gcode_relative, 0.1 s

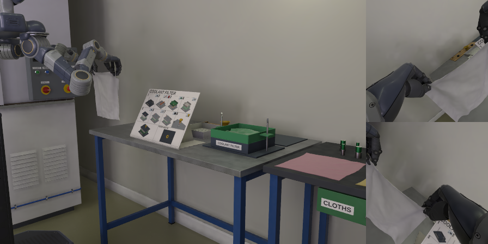R 525 -169 1218, 39 19 -90, 87 23 42, 0, tips 12 44 124, 21 46 124, 2 50 127, -13 47 122, -27 49 109. L 526 66 1217, 39 -17 -90, -89 19 -42, 0, tips 13 -46 124, 22 -52 126, 3 -51 125, -13 -47 122, -28 -49 109. Base. Camera -513 -1880 1270, 67 72 -17, 73 -68 -1

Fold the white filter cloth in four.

T1 G91 G1 X-3.9 Y1.1 Z-0.8
T2 G91 G1 X-3.9 Y1.0 Z-0.7
